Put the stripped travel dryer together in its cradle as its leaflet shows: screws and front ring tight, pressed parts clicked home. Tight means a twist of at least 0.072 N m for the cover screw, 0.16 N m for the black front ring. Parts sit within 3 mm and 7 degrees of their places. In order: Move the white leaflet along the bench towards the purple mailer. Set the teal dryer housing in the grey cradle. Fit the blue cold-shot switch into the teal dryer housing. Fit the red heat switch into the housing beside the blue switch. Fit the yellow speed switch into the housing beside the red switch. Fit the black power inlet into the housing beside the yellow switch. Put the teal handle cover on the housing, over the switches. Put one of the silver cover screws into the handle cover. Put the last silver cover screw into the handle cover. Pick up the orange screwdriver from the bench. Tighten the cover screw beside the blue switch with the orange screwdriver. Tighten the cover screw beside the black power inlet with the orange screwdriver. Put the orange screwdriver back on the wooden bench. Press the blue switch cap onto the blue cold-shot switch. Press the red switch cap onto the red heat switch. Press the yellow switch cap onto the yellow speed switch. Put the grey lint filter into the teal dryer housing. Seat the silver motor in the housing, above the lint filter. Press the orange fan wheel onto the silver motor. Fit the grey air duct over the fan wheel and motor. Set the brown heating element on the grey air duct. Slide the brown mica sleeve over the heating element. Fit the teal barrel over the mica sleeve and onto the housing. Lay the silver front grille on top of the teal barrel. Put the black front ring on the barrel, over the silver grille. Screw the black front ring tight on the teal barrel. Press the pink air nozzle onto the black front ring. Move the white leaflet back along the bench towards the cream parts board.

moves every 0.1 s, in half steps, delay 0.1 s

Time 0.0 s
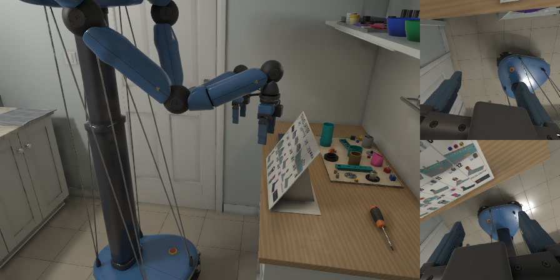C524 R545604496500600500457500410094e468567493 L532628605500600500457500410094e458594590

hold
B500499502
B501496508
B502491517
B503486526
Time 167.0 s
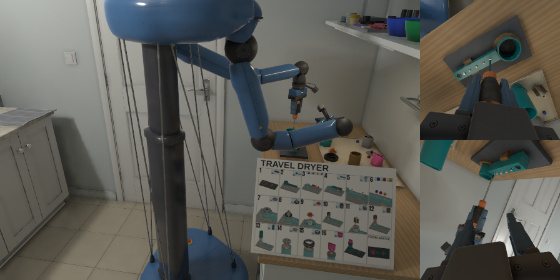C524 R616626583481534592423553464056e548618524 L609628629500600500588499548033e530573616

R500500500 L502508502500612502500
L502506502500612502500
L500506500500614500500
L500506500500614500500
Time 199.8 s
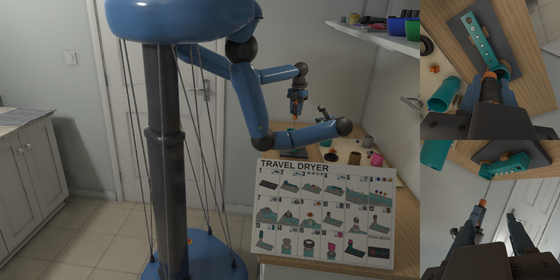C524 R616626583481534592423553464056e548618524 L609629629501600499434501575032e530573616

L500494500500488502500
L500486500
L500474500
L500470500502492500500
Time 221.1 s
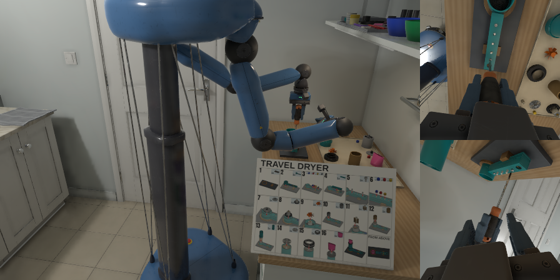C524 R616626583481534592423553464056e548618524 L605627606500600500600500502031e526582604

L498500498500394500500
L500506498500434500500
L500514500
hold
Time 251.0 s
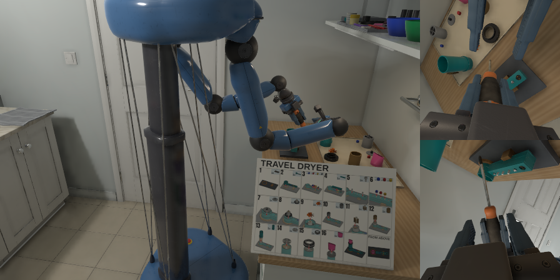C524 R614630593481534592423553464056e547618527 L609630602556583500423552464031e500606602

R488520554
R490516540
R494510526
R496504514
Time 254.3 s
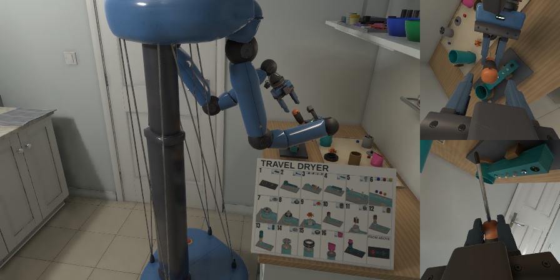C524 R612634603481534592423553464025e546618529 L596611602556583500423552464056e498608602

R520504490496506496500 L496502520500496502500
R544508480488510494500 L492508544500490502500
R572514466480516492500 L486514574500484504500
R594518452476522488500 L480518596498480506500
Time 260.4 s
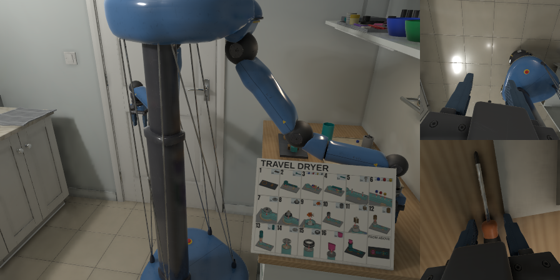C524 R646674461498599489402501518046e575601500 L392661668500600500595500469056e444621610

R500442502
R506432512502506500500
R514436528508516498480
R530448556520534494500
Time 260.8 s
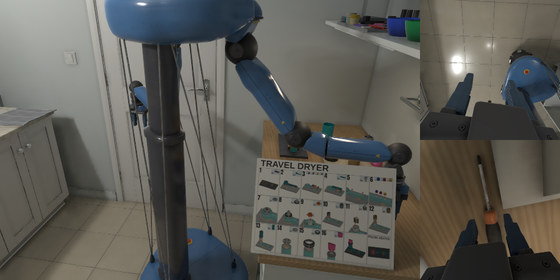C524 R647660464499600491403501524046e574602501 L392661668500600500595500469056e444621610

R544462580532554488500
R550472586538568482500
R552476582540574474500
R552482578536576468500
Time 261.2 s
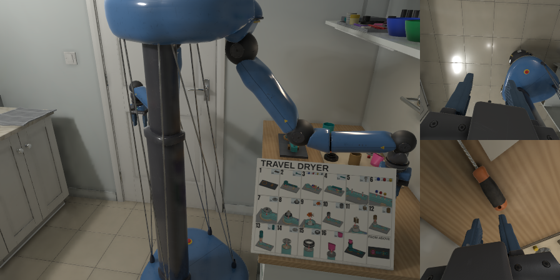C524 R658653482514598515425501567026e575602502 L392661668500600500595500469056e444621610

R552486576530574464500
R552490574524568462500
R550494570518560466500
R540498554510542474500
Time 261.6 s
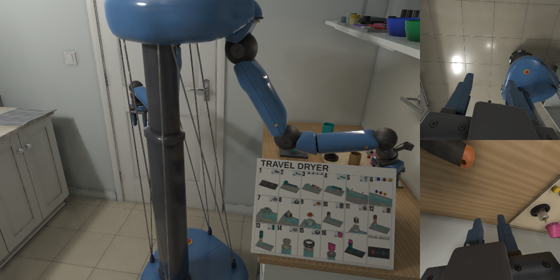C524 R669651498547587516468500595026e565610511 L392661668500600500595500469056e444621610

R528500536504524484500
R514500516502512492500
R504500504
R500500500
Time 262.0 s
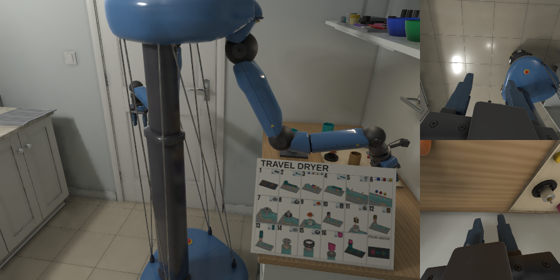C524 R673651503555583511480500598026e563611514 L392661668500600500595500469056e444621610

hold
hold
B503502501
B509506504
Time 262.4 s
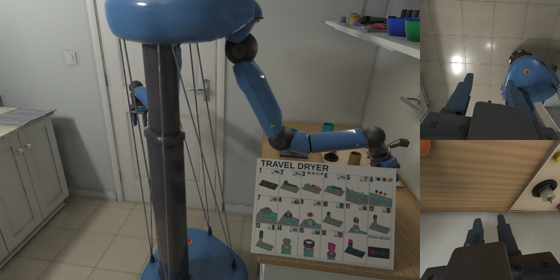C524 R673651503555583512480500598026e563611514 L392661668500600501595500469056e444621610

B516511506
B522515508
B527518511
B532521513
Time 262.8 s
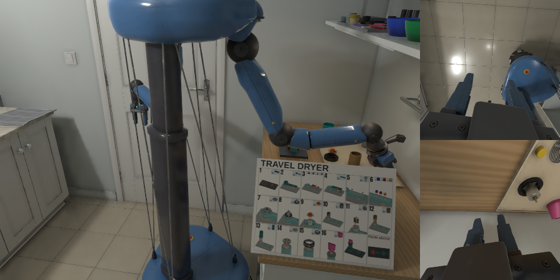C524 R677651519555583513477500597026e567611527 L392661676500600501596500471056e445621620

B535523514
B537525515
B538526516
B539526515
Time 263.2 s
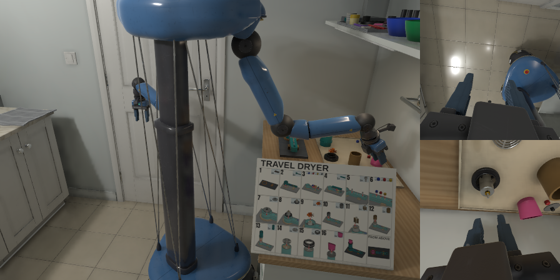C524 R683651548554583516473500596026e572611551 L391661692500600501597500476056e447621638

B538526515
B537525515
B534523514
B530520512
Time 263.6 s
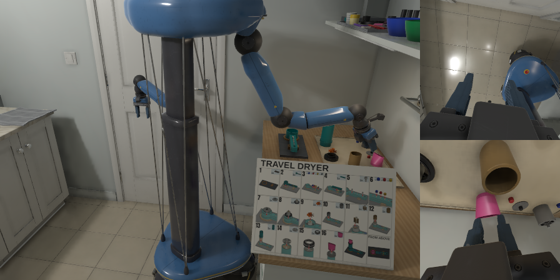C524 R687651577553583518468500595026e577611575 L389661708500600500598500480056e447621656

B525517510
B519513508
B513509505
B507504503
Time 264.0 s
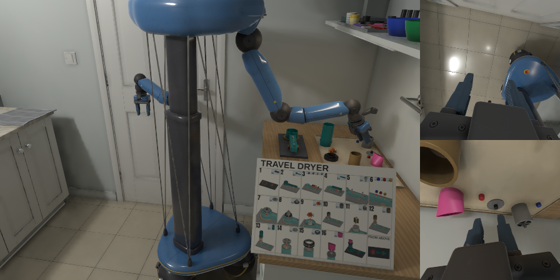C524 R689651593553583519466500594026e578611588 L387661716500600500598500483056e447621666

hold
hold
hold
hold
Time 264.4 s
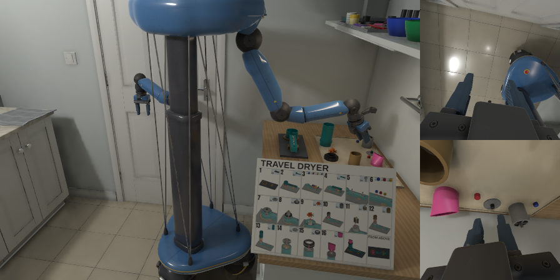C524 R689651593553583519466500594026e579611588 L387661716500600501599500483056e447621666

hold
hold
hold
hold
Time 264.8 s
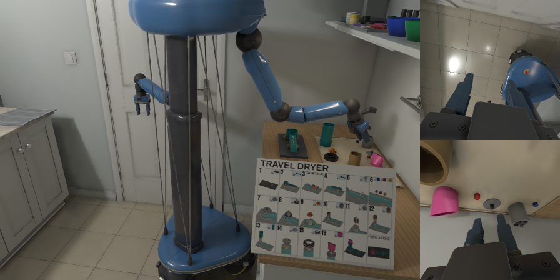C524 R689651594553583519466500594026e579611588 L387661716500600500599500483056e447621666

hold
R507494519500498500500
R516490545500494500500
R528488573500490500500
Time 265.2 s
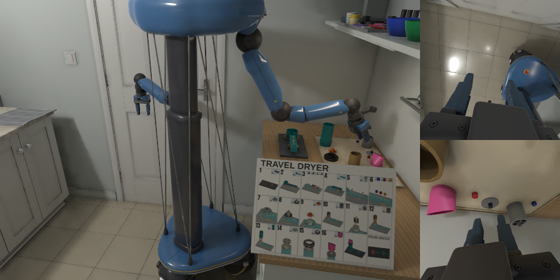C524 R690650596553583520465500593026e579611589 L387661716500600501599500483056e447621666

R536490596500484500500
R542498611500478500500
R544506616500478500500
R539516603500480500500
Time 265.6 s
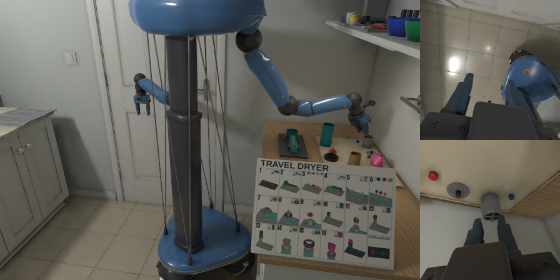C524 R700650621549583528451500587026e591603597 L387661716500600500599500483056e447621666

R530522583500486500500
R520522559500492500500
R513518538500494498500
R506510515
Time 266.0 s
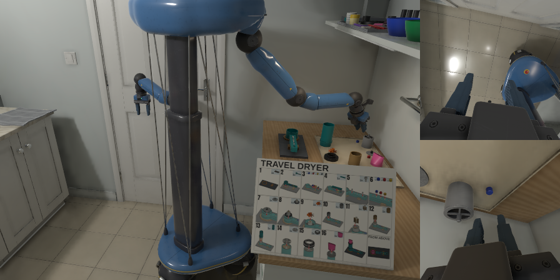C524 R705654635546583531444500583026e598597602 L388661716500600500599500483056e447621666

R501504504
hold
hold
hold
R500510498e500510500 L500510500e500510500
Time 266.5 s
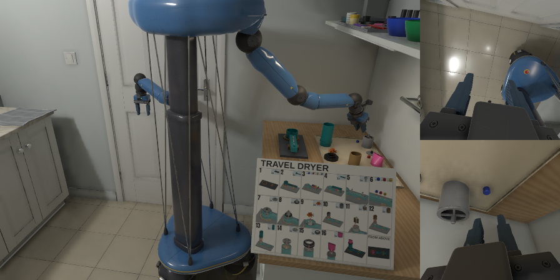C524 R705655636547583532444500583026e600596603 L387661716500600500599500483056e447621666

R500526498e500526500 L500526500e500528500
R500538500e500538500 L500538500e500540500
R500540500e500540500 L500540500e500542500
R500532500e500536500 L500534500e500536500
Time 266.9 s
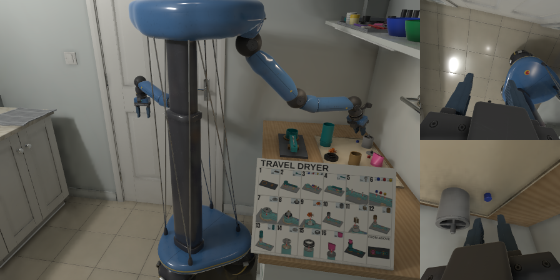C524 R705662636547583532444500583026e600603603 L387667716500600500599500483056e447628666

R500518500e500522500 L500518500e500522500
hold
hold
hold
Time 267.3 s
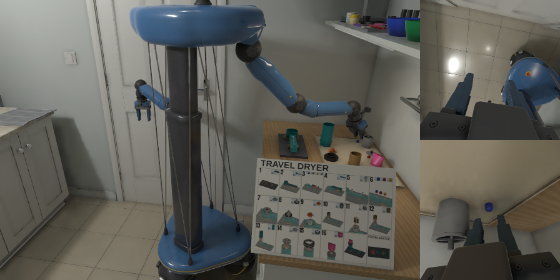C524 R705665636547583532444500583026e600606603 L388671716500600501599500483056e447631666

hold
R498510500
R498520500500500502500
R498524500
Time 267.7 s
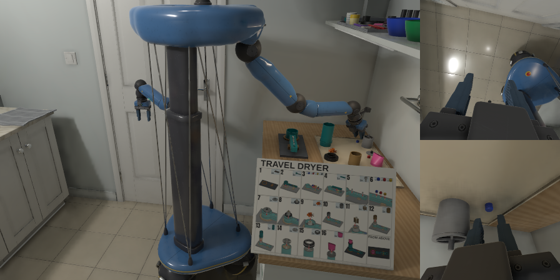C524 R705667636547583532444500583026e600605603 L387671716500600500599500483056e447631666

R500520500
R500516500
R500508500
hold
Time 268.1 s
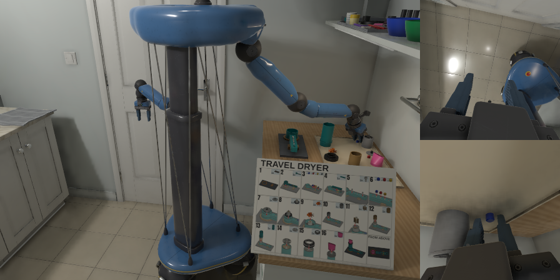C524 R705671636546583531444500583026e601604603 L388671716500600500599500483056e447631666

hold
R500500500500500500474
hold
hold
hold
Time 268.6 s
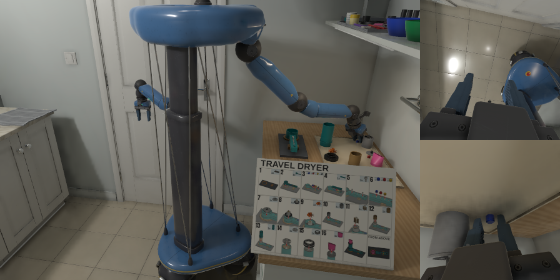C524 R705671636546583531444500583022e601604603 L387671716500600500599500483056e447631666

hold
hold
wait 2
R496480501500494498500
R490458503501482496500
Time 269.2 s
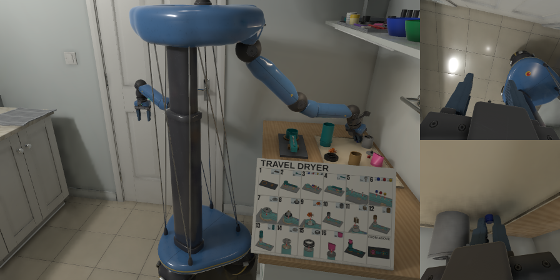C524 R705669636546583532442500582013e601605603 L388671716500600500599500483056e447631666

R477452503501456492500
R465454503502430486500
R459460502500418484500
R461466504496414485500
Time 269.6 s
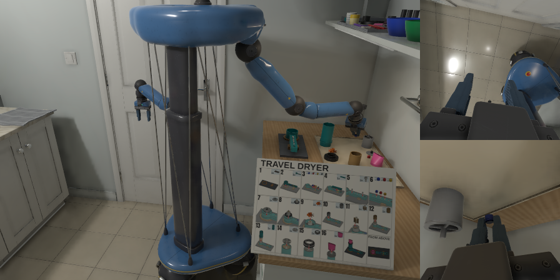C524 R698659637534579551412507547013e598607598 L387671716500600500599500483056e447631666

R463472503494414485500
R464474501492414487500
R464476499488414486500
R466478497486414484500
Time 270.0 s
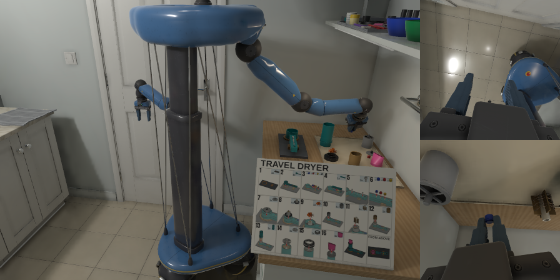C524 R690654637506581559403519484013e607599597 L388671716500600500599500483056e447631666

R466480495486416486500
R469482491484416486500
R473482492480416485500
R475484492478416487500
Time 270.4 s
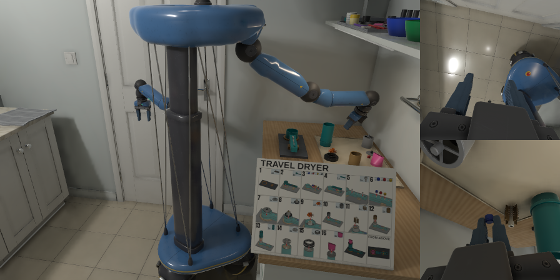C524 R683650636482588544436524427013e615587601 L388671716500600500599500483056e447631666

R479486491478418487500
R481486489476418486500
R484484487473418488500
R488484488473418488500
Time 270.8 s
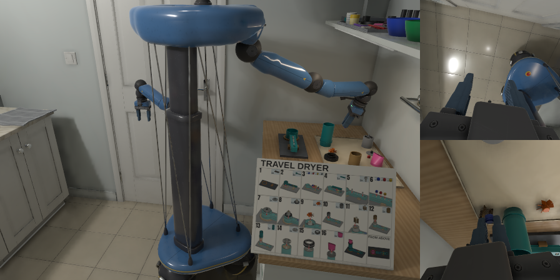C524 R679647633473595512494511401013e617580609 L388671716500600500599500483056e447631666

R490486488473418488500
R490486488473418490500
R492484489471418492500
R492484489471418492500
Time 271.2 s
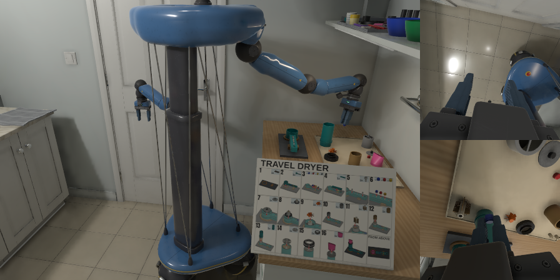C524 R677643631484596478554490417013e611587617 L388671716500600500599500483056e447631666

R487482490471418494500
R483478491471418494500
R479476493470418496500
R471476492472418498500
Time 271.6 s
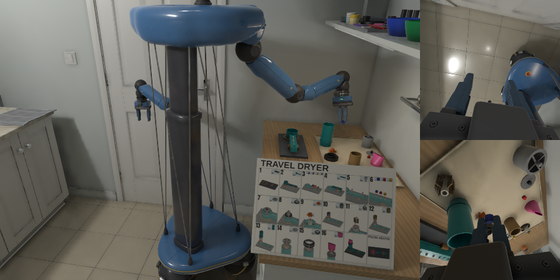C524 R674639629506590457588475461013e601598621 L388671716500600500599500483056e447631666

R461476492473418502500
R451478493473416504500
R436484495475416506500
R422494495476416509500
